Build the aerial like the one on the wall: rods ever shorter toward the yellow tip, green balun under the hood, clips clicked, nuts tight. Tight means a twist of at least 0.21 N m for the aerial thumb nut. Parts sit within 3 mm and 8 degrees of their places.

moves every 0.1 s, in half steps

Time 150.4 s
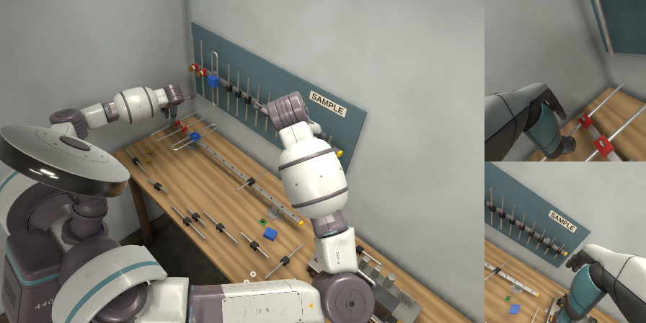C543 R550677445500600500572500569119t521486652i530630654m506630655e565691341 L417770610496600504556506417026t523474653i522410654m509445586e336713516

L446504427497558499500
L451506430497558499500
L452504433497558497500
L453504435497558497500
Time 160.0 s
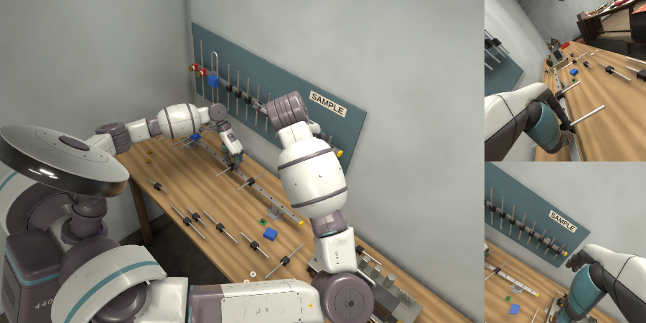C543 R550677445500600500572500569119t521486652i530630654m506630655e565691341 L500779539503600498427504569009t521463653i524423654m509444579e380729517

L500496500i500499500
L500490500t501500500
L499466498t500502500i499497500
L499444492500494500500t501508500i499491500m500501505
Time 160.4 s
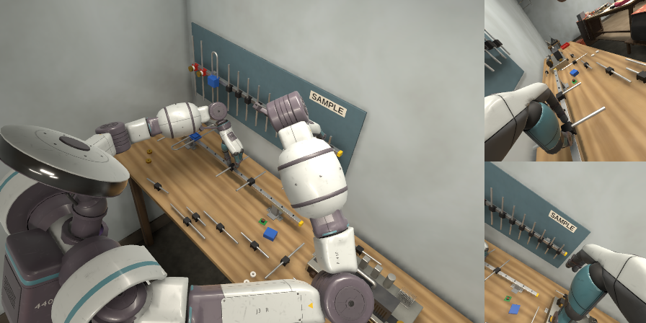C543 R550677445500600500572500569119t521486652i530630654m506630655e565691341 L500776539503600498427504569012t521464653i523421654m509444579e380728517

L495444463500480500500t500511500i498488500m500502509
L489464433500466500500i499492500m500502509e428488504
L487488412499456498500t500504500m500500507e415494499
L486504410499450498500m500499505
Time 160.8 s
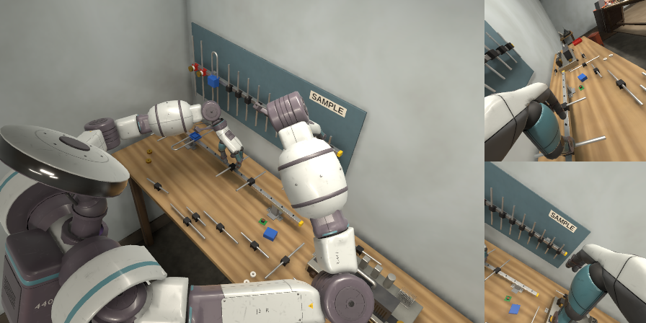C543 R550677445500600500572500569119t521486652i530630654m506630655e565691341 L499768527504600500414503551026t521474653i522410654m509446589e368725518

L487518412499448498500m500499504
L488522416499448498500
L490524415497448499500
L489522418497446499500
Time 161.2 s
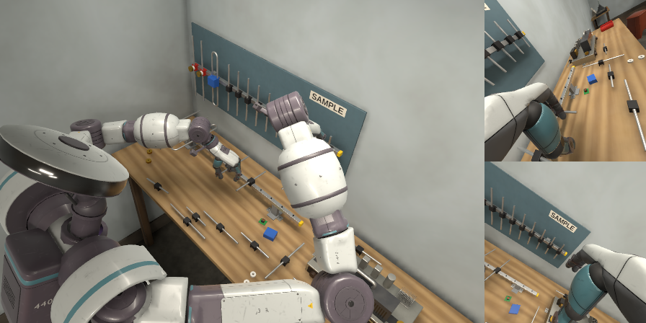C543 R550677445500600500572500569119t521486652i530630654m506630655e565691341 L496772509504600501401504515027t521475653i522410654m509445592e356726517

L490520420499446498500
L490520420500446500500
L490520420500448500500
L491522421500448500500
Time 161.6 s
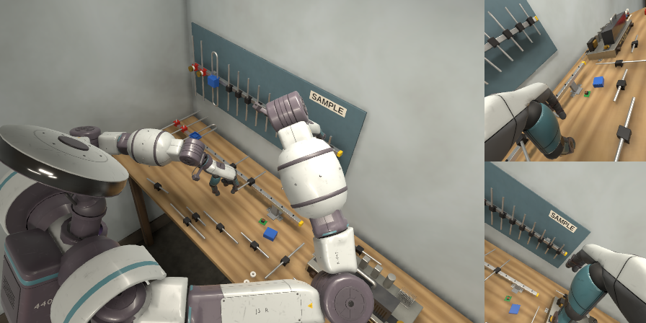C543 R550677445500600500572500569119t521486652i530630654m506630655e565691341 L494776492504600502403504476027t521475653i522410654m509445592e354733514

L491522417500448500500
L490524415502448499500e553564476
L489526418502454499500
L490528424501462502500
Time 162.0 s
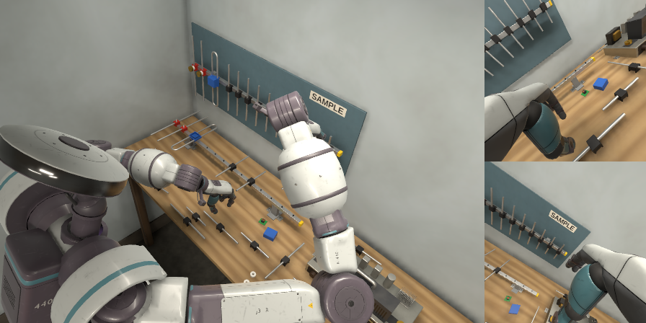C543 R550677445500600500572500569119t521486652i530630654m506630655e565691341 L491780474505600503418506443027t521475653i522410654m509445593e363746508

L494534444501472502500
L497538467501482502500
L498528486502490504500
hold
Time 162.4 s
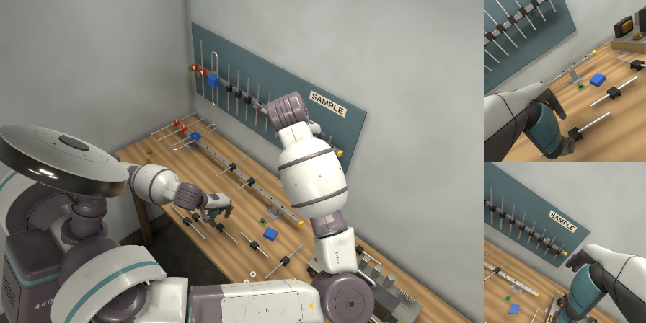C543 R550677445500600500572500569119t521486652i530630654m506630655e565691341 L490787466504600504427505432027t521475653i522410654m509445593e370755503

hold
hold
L501522497498502501500t500499500i500501500
L501544497t500495500i500504500e491508495
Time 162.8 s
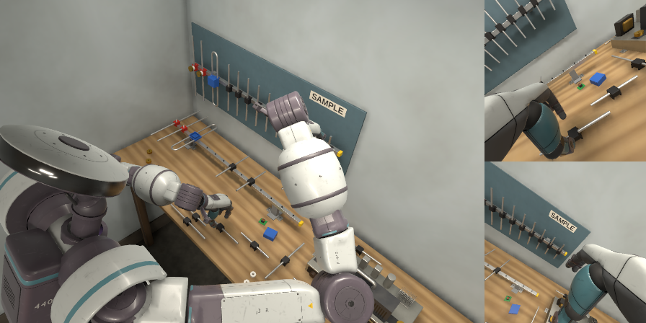C543 R550677445500600500572500569119t521486652i530630654m506630655e565691341 L491788466503600504427505432027t521475653i522410654m509445593e370756502

L502548499
L501536502t500496500i500504500
L500520500t500497500i500504500
Lt500497500i500504500
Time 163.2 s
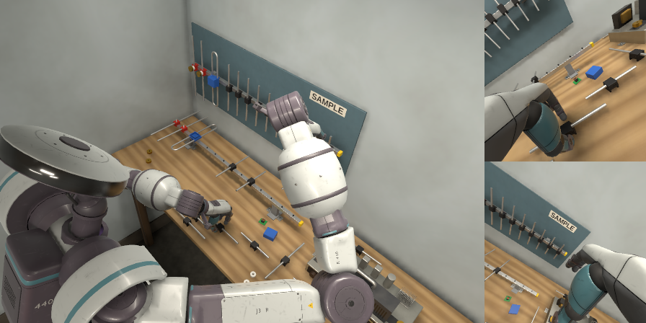C543 R550677445500600500572500569119t521486652i530630654m506630655e565691341 L491796466503600504427504432020t521470653i522414655m509445593e368758501

Lt500497500i500504500
Lt500497500i500504500
Lt500496500i500504500
Li501504500
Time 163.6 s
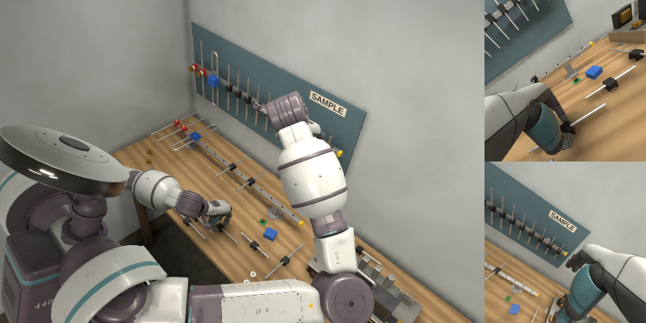C543 R550677445500600500572500569119t521486652i530630654m506630655e565691341 L491796466503600503427505432013t521466653i523419655m509445593e368758501

Lt500496500i501504500
L500496500t500496500i501504500
L500480500t500495499i500506499
L501462502500504500500t502480494i503520493m500500497
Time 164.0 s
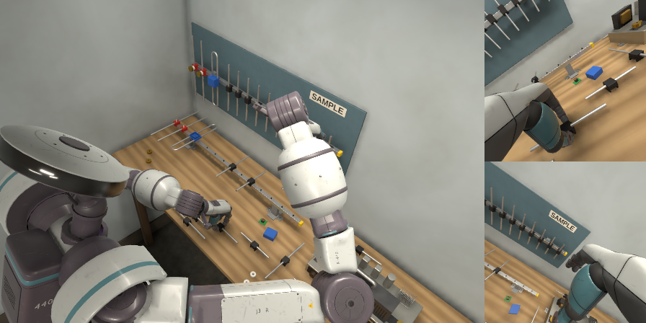C543 R550677445500600500572500569119t521486652i530630654m506630655e565691341 L491795466503600504427505432009t521463653i524422655m509445593e368758501

L501440513501514502500t504466486i506533485m500501496
L499426529502524504500t505462483i507537482m500500496e488442538
L497428555503536503500t505461483i507538482m500500496e463420546
L498440577503544503500m500500496e442414544
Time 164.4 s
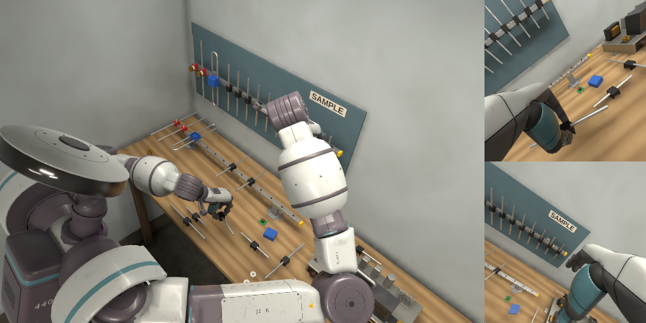C543 R550677445500600500572500569119t521486652i530630654m506630655e565691341 L491783469502600504419504442006t521461652i524424654m509445588e366747508

L497458590503546501500t506462484m500500496e432418535
L496470595503548501500t508462484m500500496e434422528
L496482595504550500500
L496486593504552500500m500500496
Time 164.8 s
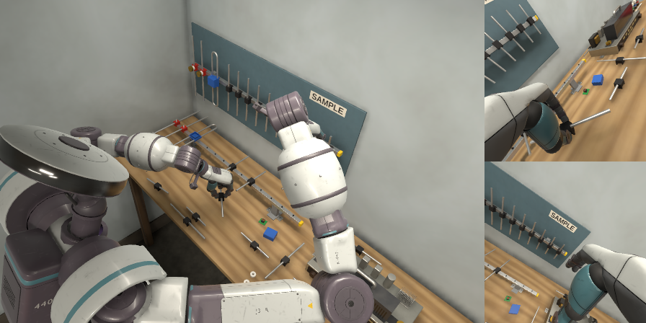C543 R550677445500600500572500569119t521486652i530630654m506630655e565691341 L490774491502600508403504477006t519461652i525424654m509445583e353731514

L496488593504552500500
L498486592504550498500
L498488592504550498500t509462484m500499498
L496488595504550498500
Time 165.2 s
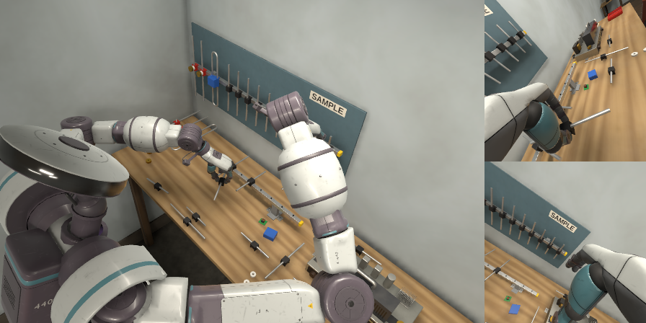C543 R550677445500600500572500569119t521486652i530630654m506630655e565691341 L490771510506599510401504515006t519461652i525424654m509445579e348721517

L496488595505550496500
L497488597505550496500
L495490597506548498500
L495492597506546498500
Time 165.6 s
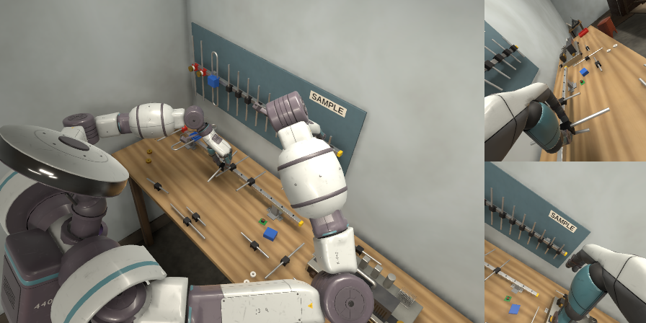C543 R550677445500600500572500569119t521486652i530630654m506630655e565691341 L489769531512599511413505549006t520461652i525424654m509444578e352720518

L496502593504540498500
L497514581504534498500t509461483i506537482
L499530555504524498500e540506503
L501538528503514501500
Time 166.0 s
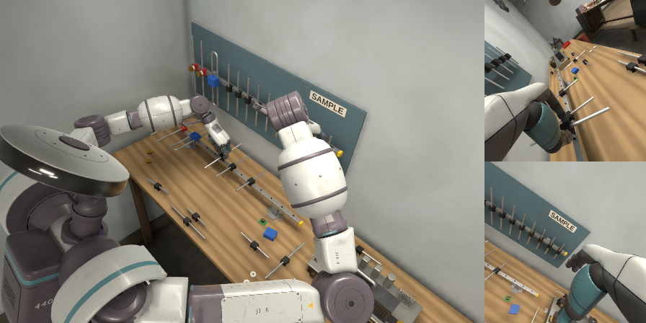C543 R550677445500600500572500569119t521486652i530630654m506630655e565691341 L489770546516598509427506568006t520461652i525424654m509444578e362722519

L499528509
hold
hold
hold
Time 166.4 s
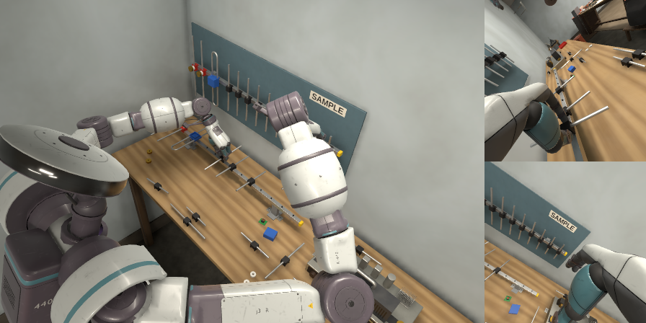C543 R550677445500600500572500569119t521486652i530630654m506630655e565691341 L489775548516598509429505571007t521461653i524424654m509444578e363723519

L500500500502498499500
L497504499505492496500
L493508499508488492500
L493510499507490495500t510461483
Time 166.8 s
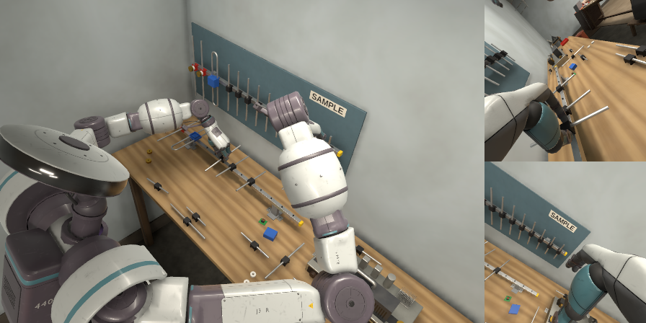C543 R550678445500600500572500569119t521486652i530630654m506630655e565691341 L488776549518598513426505567007t521461653i524424654m509444578e359723518

L496510500
L503508501
L507506506
L510502509493500505500
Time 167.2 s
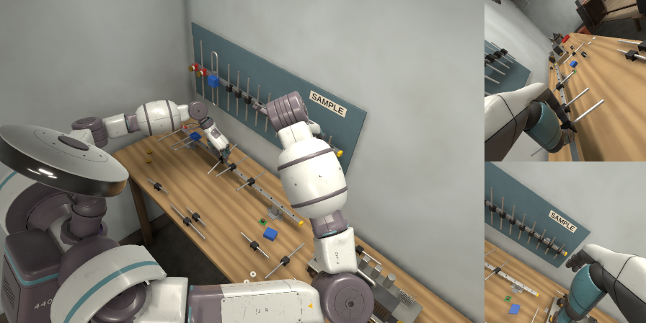C543 R550677445500600500572500569119t521486652i530630654m506630655e565691341 L488777549518597515425504566007t525461653i524424654m509444578e359724518

L509500507486500513500t504461483
L510502509482500519500
L510504509481500521500
L507508506485498517500
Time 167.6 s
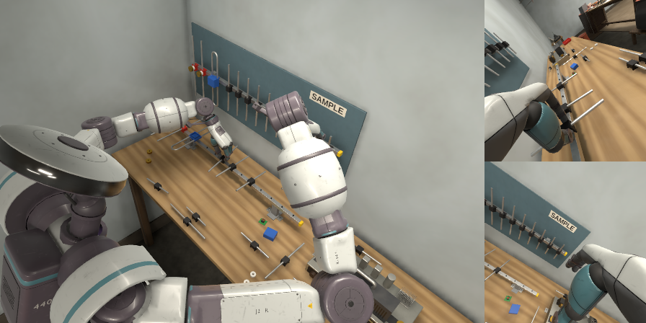C543 R550677445500600500572500569119t521486652i530630654m506630655e565691341 L489777550507600503424504565007t525461653i524424654m509444578e369723519

L503512503
L500516500499500503500
L498520501
L500524500
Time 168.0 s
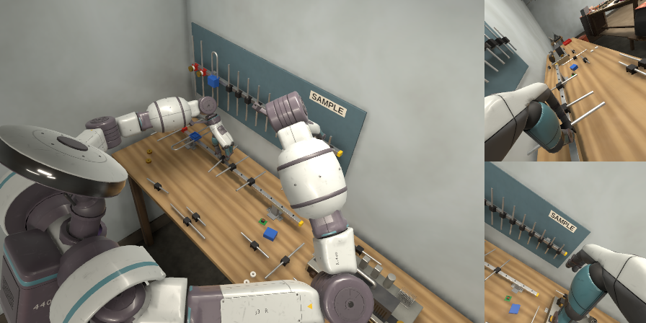C543 R549677445500600500572500569119t521486652i530630654m506630655e565691341 L489777550504600500424503565007t525461653i524424654m509444578e372723519

L501528502500500500500t503461483
L502532504t501461483
L502534504
L504534505
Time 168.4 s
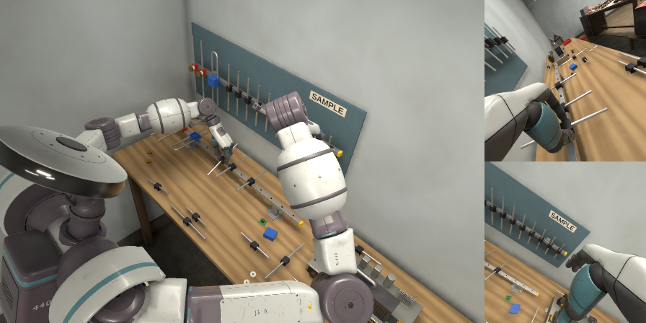C543 R549677444500600500572500569119t521486652i530630654m506630655e565691341 L489779549504600500424503565007t525461653i524424654m509444578e371724519

L504536505
L504538505
R505504507 L504506505
hold
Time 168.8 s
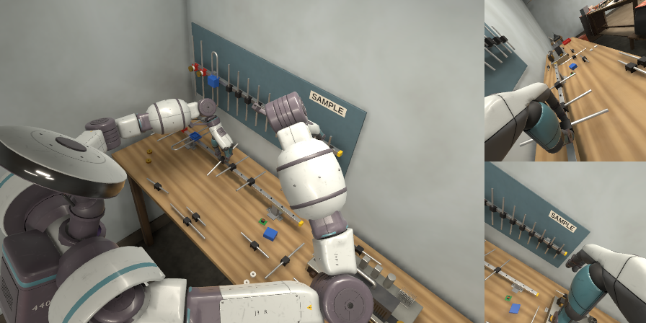C543 R549677444500600500572500569119t521486652i530630654m506630655e565691341 L489779549504600501424503565007t524461653i524424654m509444578e372724519

hold
hold
L502508504
hold
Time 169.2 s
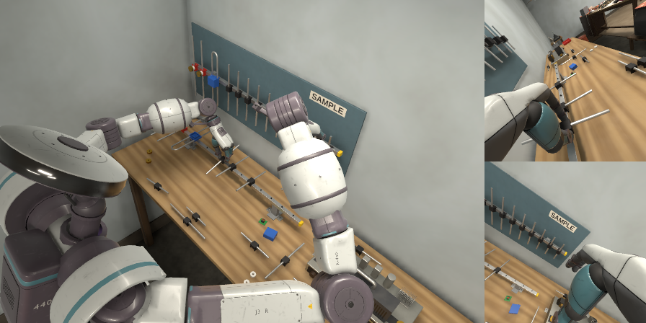C543 R550677445500600500572500569119t521486652i530630654m506630655e565691341 L489779550504600500424503565007t523461653i524424654m509444578e372724519

L502506504
L502500504
L502492504
L502484504
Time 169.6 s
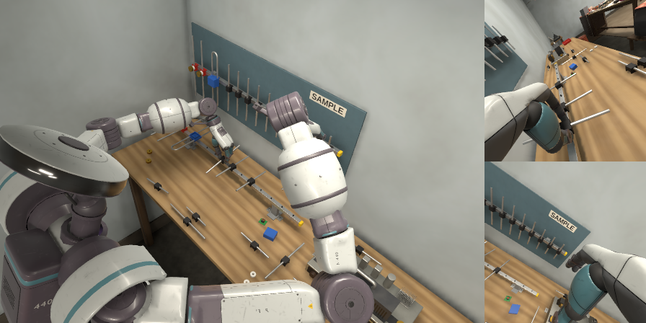C543 R550677445500600500572500569119t521486652i530630654m506630655e565691341 L489779550504600500424503565007t522461653i524424654m509444578e372724519

L502480504
L503486501
hold
hold
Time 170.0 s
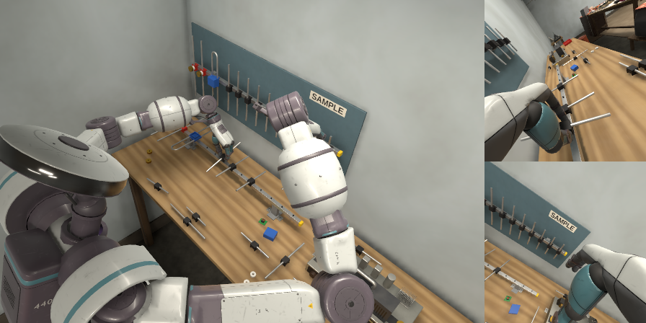C543 R550677445500600500572500569119t521486652i530630654m506630655e565691341 L490776550504600500424503565007t521461652i524424654m509444578e372723519

hold
L498500501t507462484i507538482
hold
L498500501
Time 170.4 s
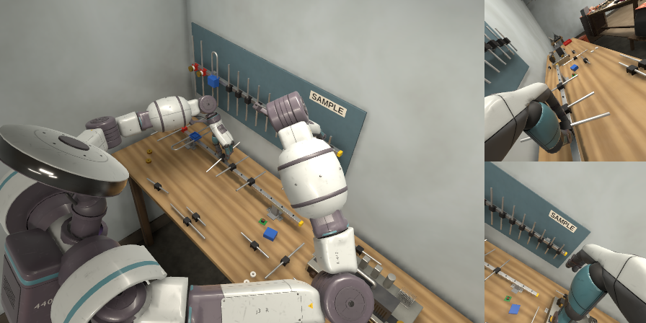C543 R550677445500600500572500569119t521486652i530630654m506630655e565691341 L489776550504600500424503565007t521461653i524424654m509444578e372723519

hold
hold
L493476494
L482456484497500503500
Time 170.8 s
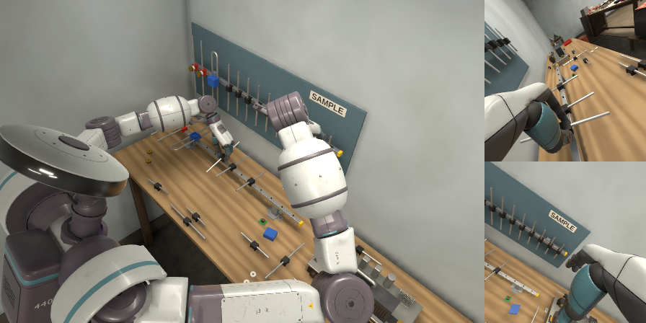C543 R550678445500600500572500569119t521486652i530630654m506630655e565691341 L489775550504600500424503565007t522461653i524424654m509444578e371723519

L457472460492500508500e455484502
L431510434488500512500e433494496
L415536423485500515500e423504491
L416546425481500517500e432508487
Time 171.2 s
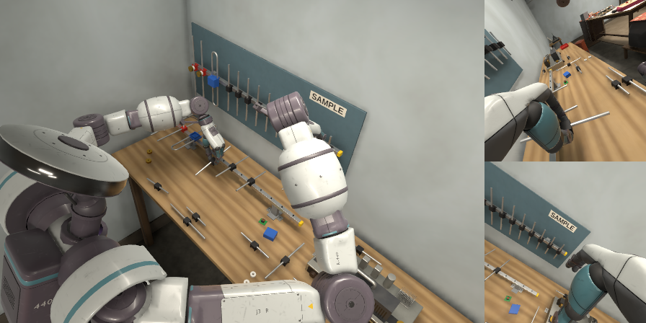C543 R550677445500600500572500569119t521486652i530630654m506630655e565691341 L478773540498600495424502565007t522461653i524424654m509444578e358721519

L432566437479500517500e456518488
L454578457481500517500e485524489
L477588477484500513500e510532492
L496576495489500509500
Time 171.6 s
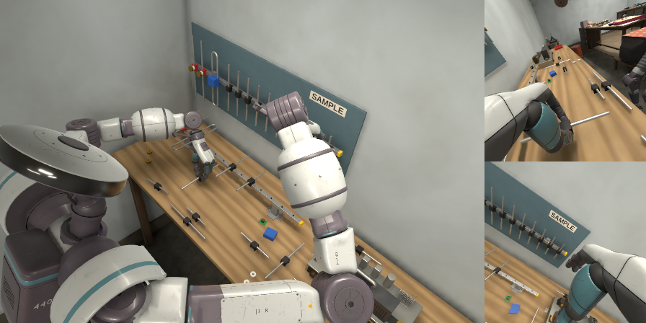C543 R550677445500600500572500569119t521486652i530630654m506630655e565691341 L465789527486597481423501564007t522461653i524424654m509444578e353725516

L501564502
L500544500
L498520501500500500500
hold
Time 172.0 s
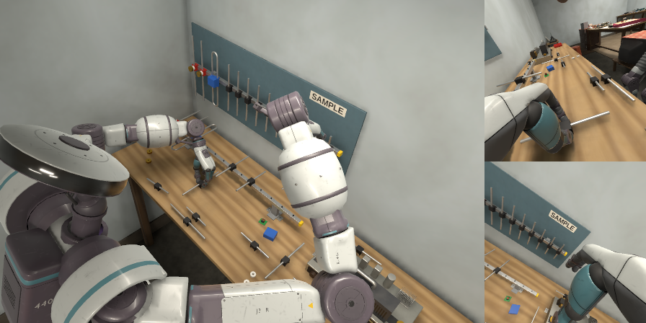C543 R550677445500600500572500569119t521486652i530630654m506630655e565691341 L465798528484596478423502564007t522461653i524424654m509444578e356730515

hold
hold
L501500502
hold
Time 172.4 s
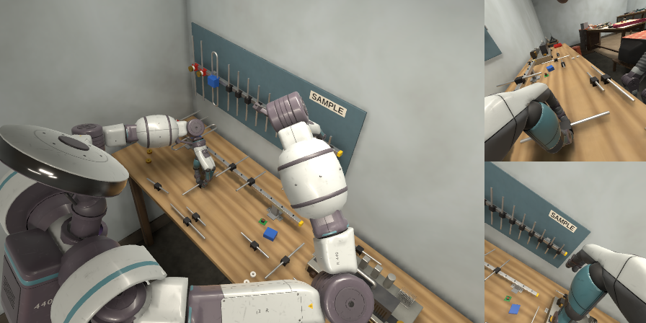C543 R550678445500600500572500569119t521486652i530630654m506630655e565691341 L465798528483596478424502564007t522461653i524424654m509444578e356730515

L500502500
hold
L500500500
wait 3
Lt506463485i507536483
L500502500t503481494i503518494
